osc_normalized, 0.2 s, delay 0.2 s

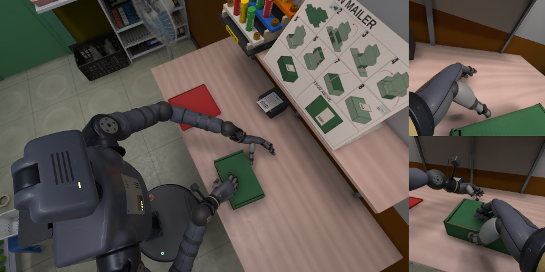R 433 17 941, 19 58 -79, 97 2 25, 45, tips 15 17 124, 21 77 126, 4 77 125, -13 78 122, -28 79 109. L 645 57 905, 8 -82 -57, -99 -10 0, 96, tips 15 12 123, 21 -105 124, 4 -106 125, -13 -107 122, -28 -103 103. Base. Camera 353 -186 1926, 6 40 -91, 95 -31 -7

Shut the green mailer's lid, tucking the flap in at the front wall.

[0.027, -0.030, 0.099, -0.043, -0.027, 0.078, 0.24, -0.001, 0.035, -0.003, 0.000, -0.026, -0.003, 0.004, -0.024, -0.003, 0.004, -0.012, 0.003, 0.000, -0.029, 0.000, 0.009, 0.094, 0.092, 0.042, -0.003, 0.023, -0.87, -0.001, -0.057, 0.007, 0.000, 0.058, 0.006, 0.000, 0.057, 0.000, 0.000, 0.051, 0.000, 0.002, 0.054, 0.032, 0.000, 0.000, 0.000]
